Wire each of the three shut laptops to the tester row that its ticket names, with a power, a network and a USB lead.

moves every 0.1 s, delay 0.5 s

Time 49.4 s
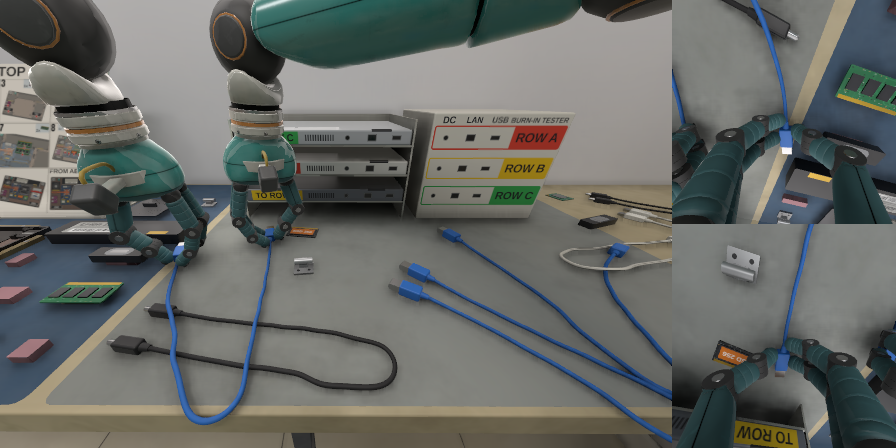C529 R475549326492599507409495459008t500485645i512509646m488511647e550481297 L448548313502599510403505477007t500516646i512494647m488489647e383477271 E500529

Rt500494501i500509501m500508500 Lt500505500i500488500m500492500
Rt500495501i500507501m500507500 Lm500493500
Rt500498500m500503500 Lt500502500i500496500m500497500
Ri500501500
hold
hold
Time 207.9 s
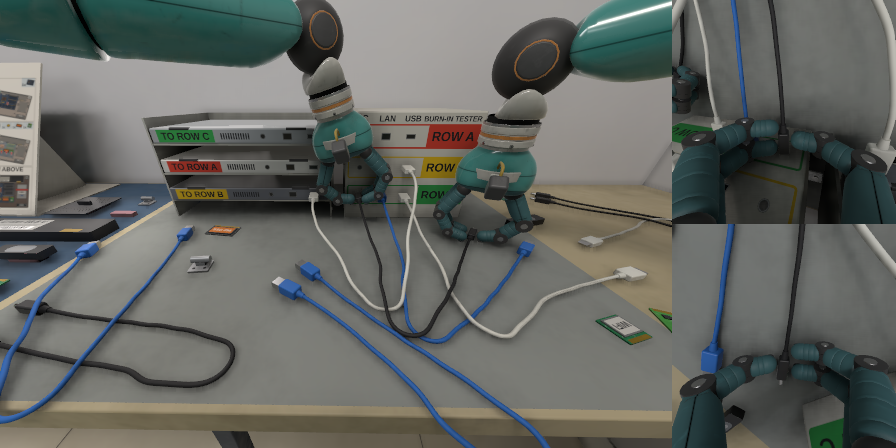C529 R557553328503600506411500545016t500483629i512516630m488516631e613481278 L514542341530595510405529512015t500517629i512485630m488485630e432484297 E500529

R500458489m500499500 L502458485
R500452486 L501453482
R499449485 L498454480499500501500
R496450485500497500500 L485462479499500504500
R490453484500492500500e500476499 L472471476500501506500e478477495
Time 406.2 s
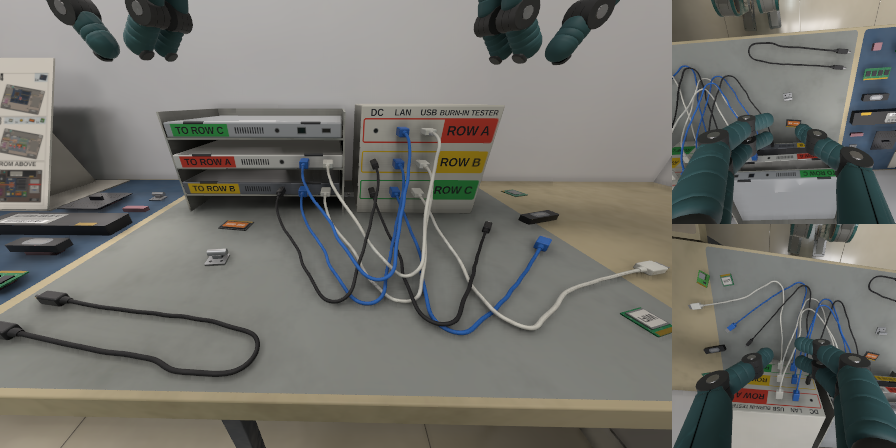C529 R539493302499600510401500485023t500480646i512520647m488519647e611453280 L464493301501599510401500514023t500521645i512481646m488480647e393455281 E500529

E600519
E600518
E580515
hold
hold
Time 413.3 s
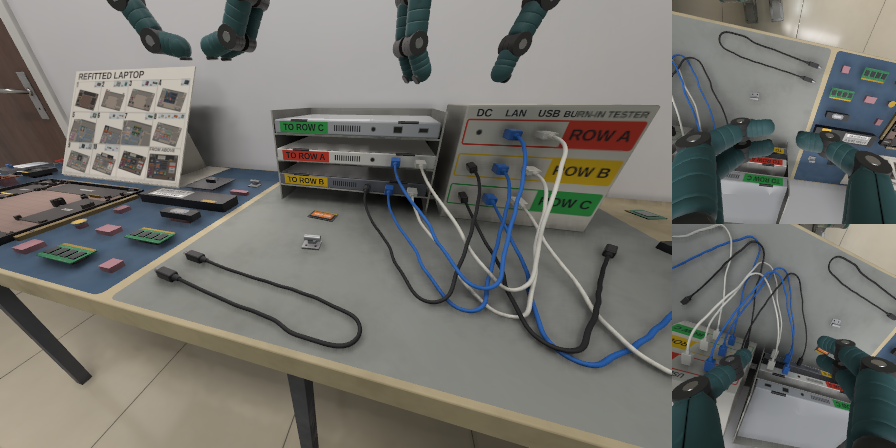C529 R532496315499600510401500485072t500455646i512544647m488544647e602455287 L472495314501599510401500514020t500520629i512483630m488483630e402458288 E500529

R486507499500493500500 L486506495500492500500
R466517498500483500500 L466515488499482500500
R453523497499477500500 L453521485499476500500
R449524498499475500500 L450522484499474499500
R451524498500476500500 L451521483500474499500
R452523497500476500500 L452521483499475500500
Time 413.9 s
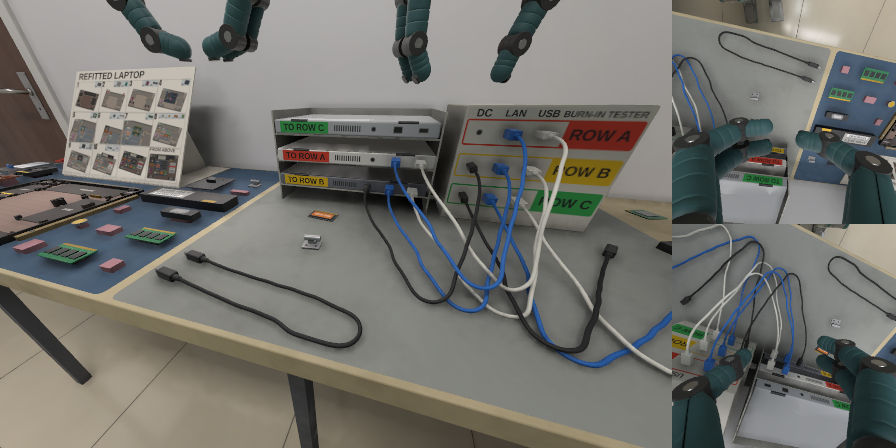C529 R531496315499599510401500484072t500455646i512544647m488544647e602455288 L471495314501599510401500513022t500520629i512481631m488481631e402458288 E500529

R452523497500476501500 L452521483499474500500
R452523498500476501500e459510507 L452521484499474500500
R452524498499476500500 L451521484499475500500
R452523498500476500500 L451521484500475500500
R452524497500476500500 L452521484500475500500
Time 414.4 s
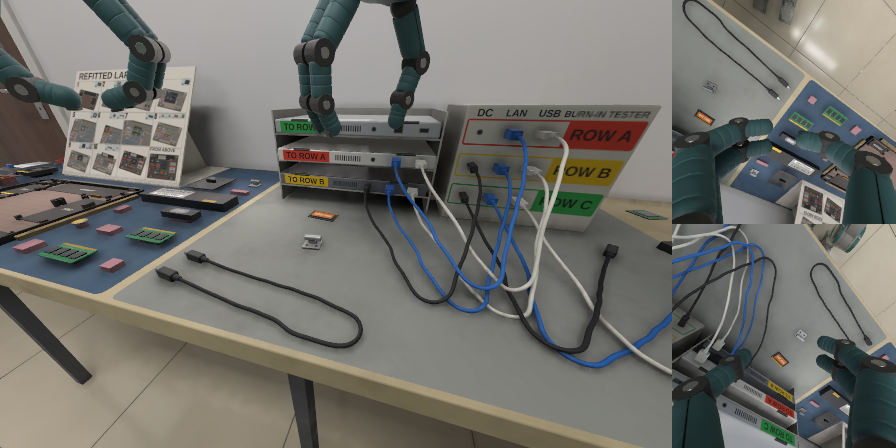C529 R504509313495600507419500441072t500455646i512544647m488544647e579464298 L444508305497600508407501464022t500520629i512481631m488481631e379460268 E500529

R452525497500477500500 L452521483500475499500
R455528498500481500500 L466515488500482499500
R459531498500486501500 L486506495500492500500
R468530498500491501500 L498501500
R478524499501495500500
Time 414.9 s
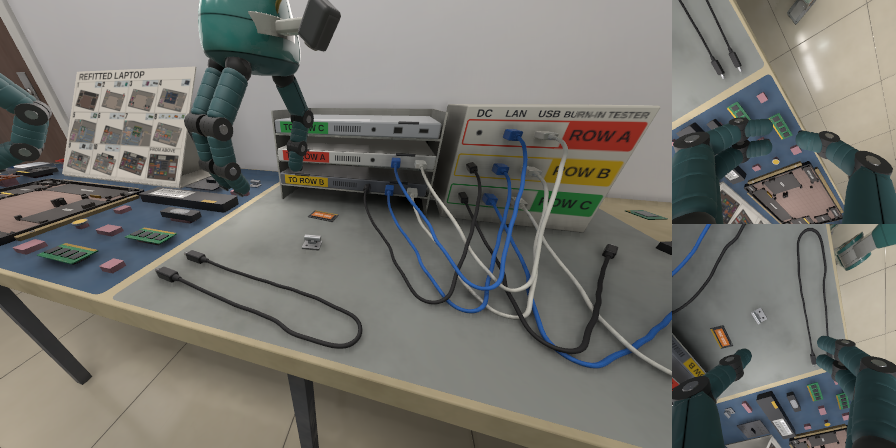C529 R480521312493600504449500414072t500455646i512544647m488544647e561469300 L420518297495600506430501428022t500520629i512481631m488481631e368455247 E500529

R487514500
hold
R500501500
hold
hold
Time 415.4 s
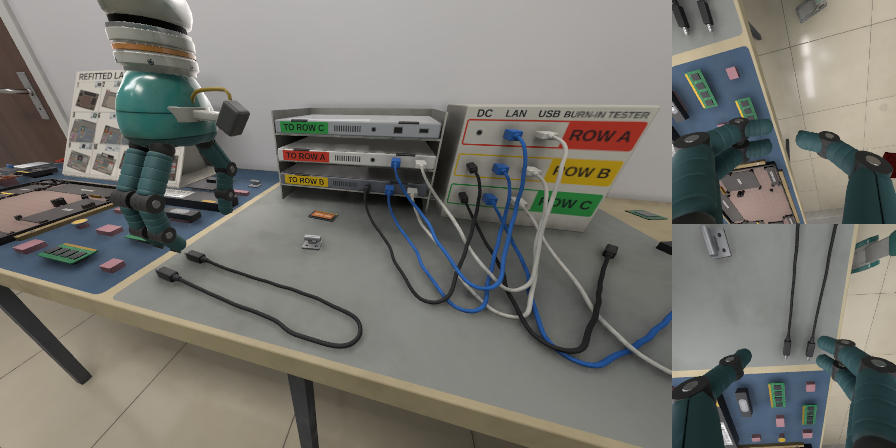C529 R459536311493600501475499403072t500455646i512544647m488544647e538477296 L409523293495600505447501415022t500520629i512481631m488481631e366449234 E500529

R501501503504500499500
R503502506510500496500
R505503509510499496500e499492501
R506504509505499498500
R504507507
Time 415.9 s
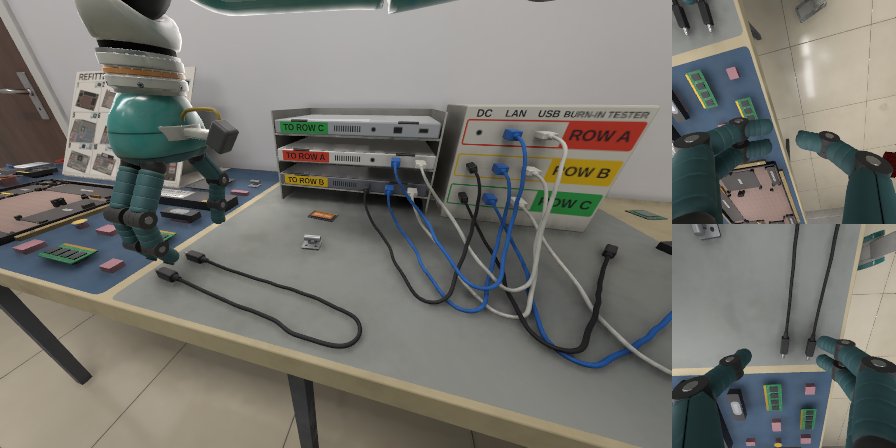C529 R457539311493600502476500403072t500455646i512544647m488544647e534479295 L409523293494600505447501415022t500520629i512481631m488481631e366449234 E500529

R502511503
R500513501
R500511500
R500507500
hold
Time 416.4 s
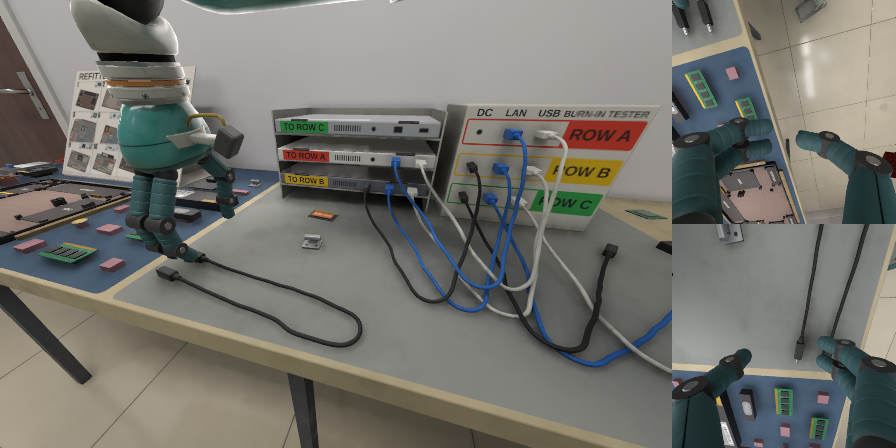C529 R459540315498599513477512403072t500455646i512544647m488544647e534476295 L409523293494600505447501415022t500520629i512481631m488481631e366449234 E500529

R501500503
R502500506
R504500509
R504500509
R504500510
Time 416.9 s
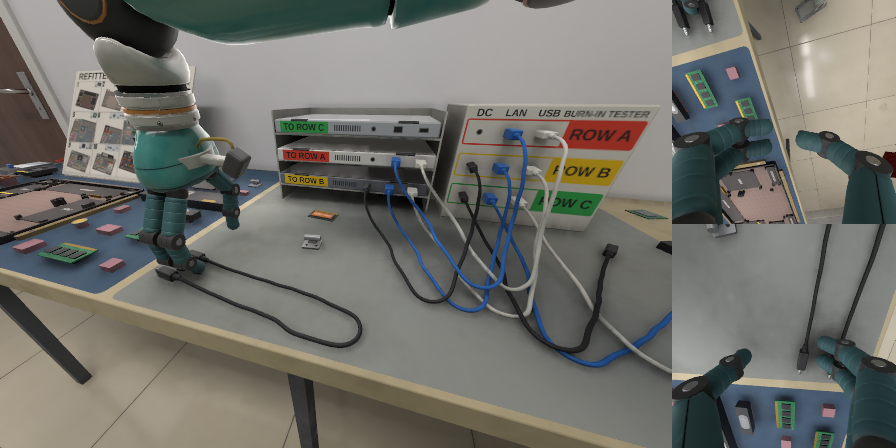C529 R459545315498599513477512403072t500455646i512544647m488544647e534480295 L409523293494600505447501415022t500520629i512481631m488481631e366449234 E500529

R504500509
R503500506
hold
R500500499
R498500496
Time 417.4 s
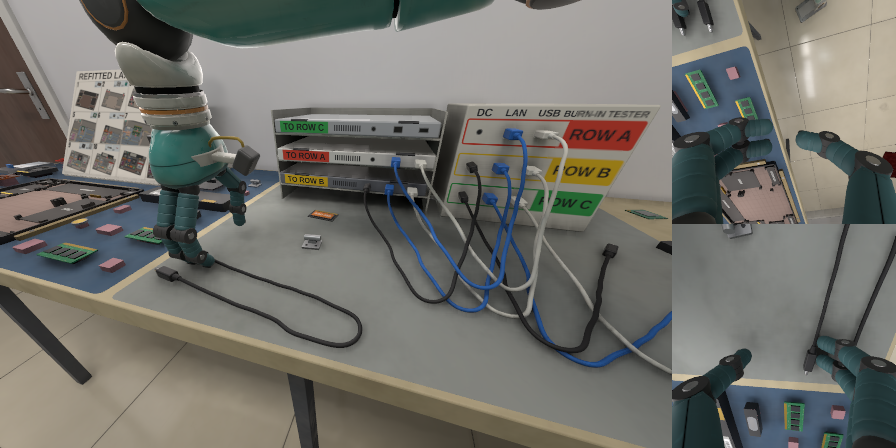C529 R461545320497599512477512403072t500455646i512544647m488544647e535480295 L409523293494600505447501415022t500520629i512481631m488481631e366449234 E500529

R498500496
hold
hold
R499500496494500503500t500501498i500498498m500499498
R497500493488500505500t500507492i500490487m500490487
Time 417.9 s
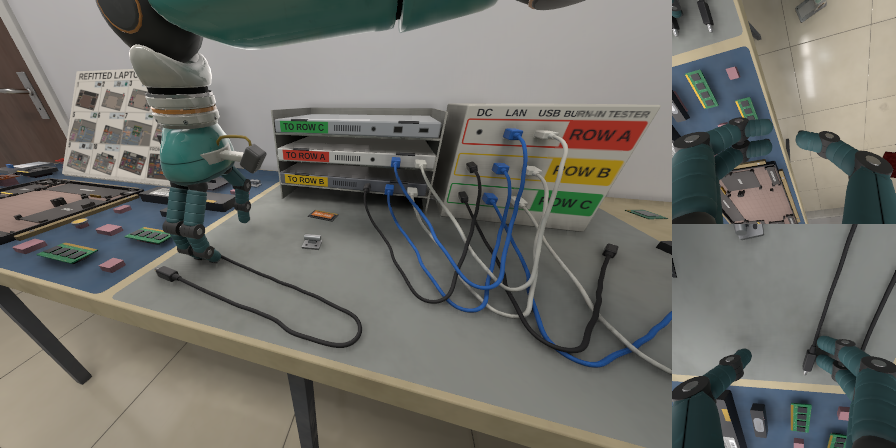C529 R462545321497599513477512403072t500455646i512544647m488544647e536480295 L409523293494600505447501415022t500520629i512481631m488481631e366449234 E500529

R497500493490501504500t500511487i500488484m500488484
R497501493t500511486i500489487m500489487
R497501493t500509491i500490494m500490494
R498501495t500506495i500490498m500490498
R499500498i500489499m500489499
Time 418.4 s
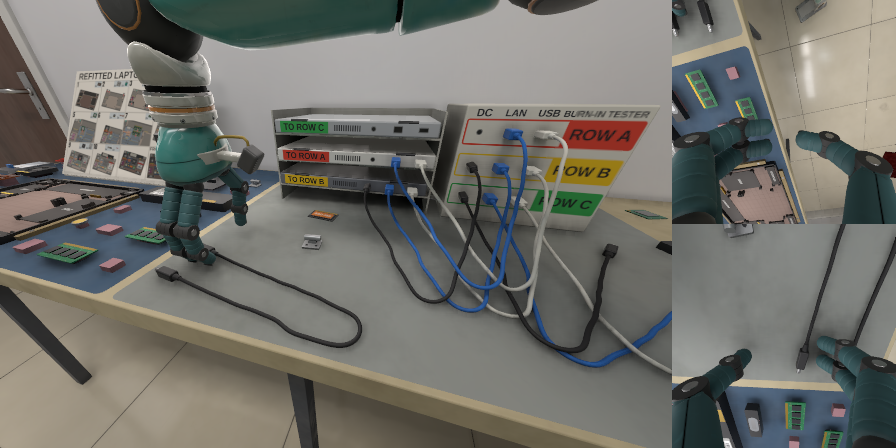C529 R461545319495600507476505403070t500456645i512543646m488543646e536480295 L409523293494600505447501415022t500520629i512481631m488481631e366449234 E500529

Rt500503500i500495500m500494500
Rt500505500i500496500m500495500
Rt500508500m500498500
Rt500505499i500498499m500498499
Rt500510496i500493497m500493497
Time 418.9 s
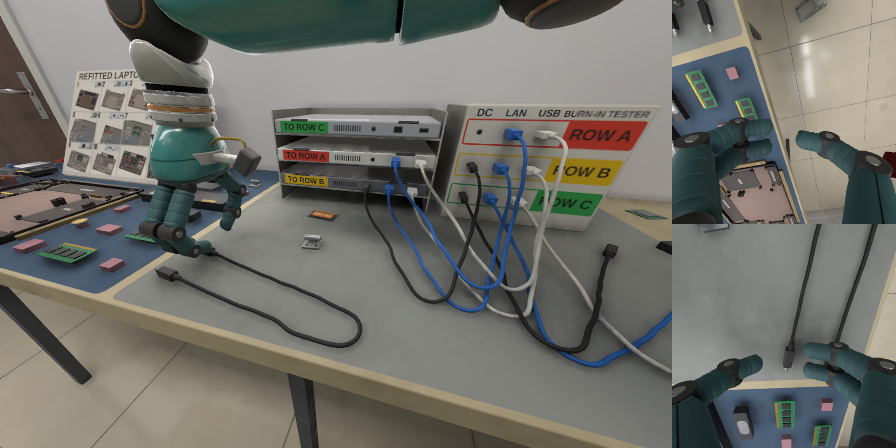C529 R459545316492600501476499403037t500471629i512525631m488525631e536482295 L409523293494600505447501415022t500520629i512481631m488481631e366449234 E500529

Rt500500499i500499500m500498500
Rt500507497i500493497m500494497
R500501499t500498502i500503501m500503501
R499504498500501500500t500499502i500503501
R498508496500503500500i500504502
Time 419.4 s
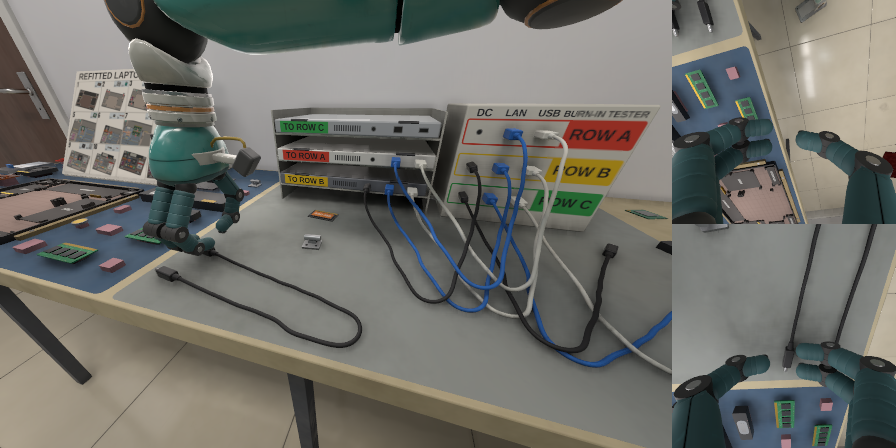C529 R459545315492600501476499403024t500478629i512519630m488519630e536482295 L409523293494600505447501415022t500520629i512481631m488481631e366449234 E500529

R498510496500503500500
R499510497500502500500
R499509499
R499508500500501500500
R500505500
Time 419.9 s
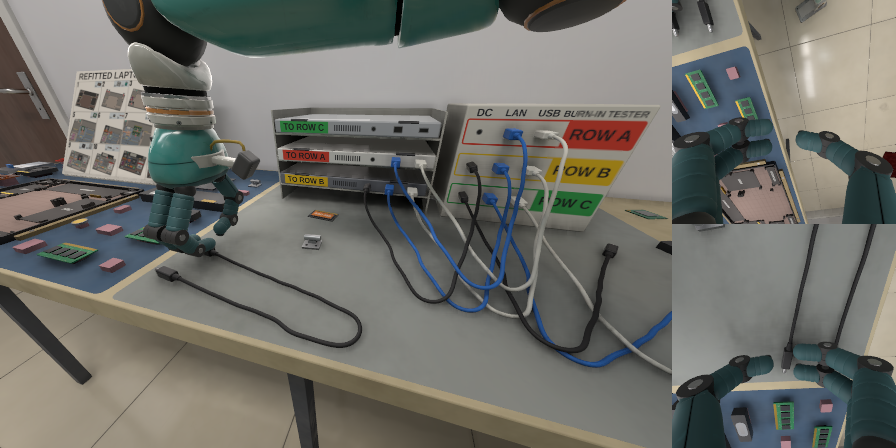C529 R459546315492600501475499403020t500481629i512518630m488517630e536482295 L409523293494600505447501415022t500520629i512481631m488481631e366449234 E500529

hold
hold
Rt500504501i500498501m500497501
Rt500506501i500496501m500496501
Rm500495500
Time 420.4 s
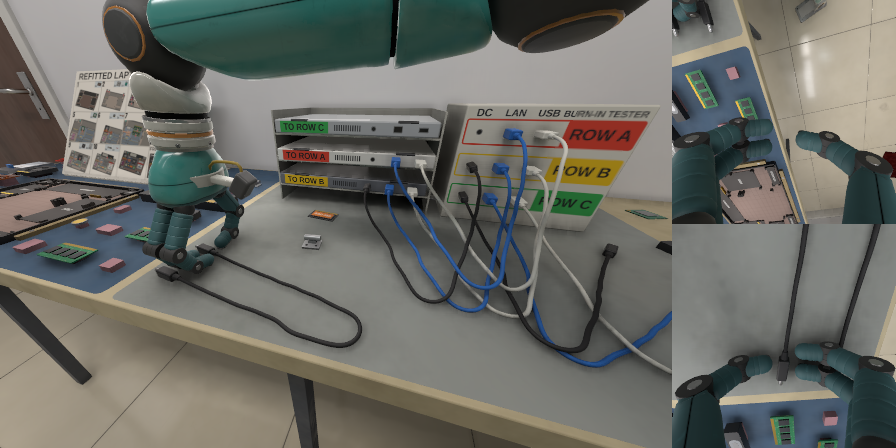C529 R458551314493600501471499404022t500480629i512518630m488518630e535485294 L409523293494600505447501415022t500520629i512481631m488481631e366449234 E500529

Rt500504500i500496501m500495500
Rt500503500i500496501m500495500
Ri500496501m500495500
Rt500503500i500496501m500495500
Rt500498500i500495501m500499500
Rt500499500i500500501m500499499
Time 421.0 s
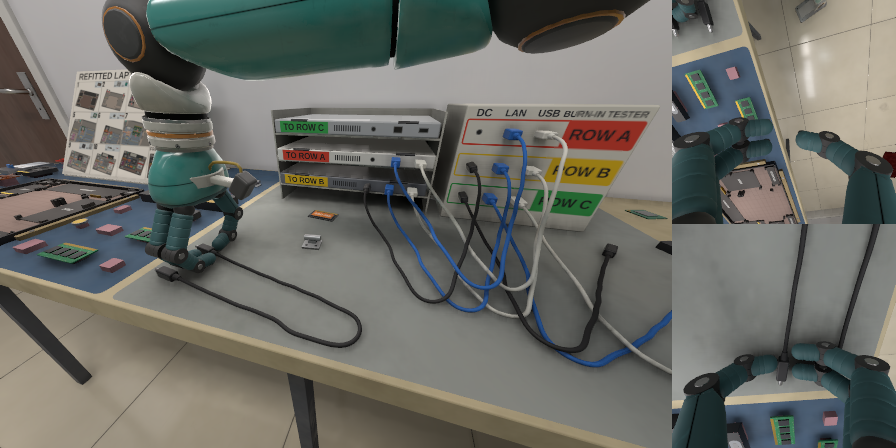C529 R458551314493600501471499404013t500485630i512515630m488515631e535485294 L409523293494600505447501415022t500520629i512481631m488481631e366449234 E500529

Rt500503498i500497499m500496498
Rt500508496i500495497m500493496
Rt500511494i500493496m500491495
hold
hold
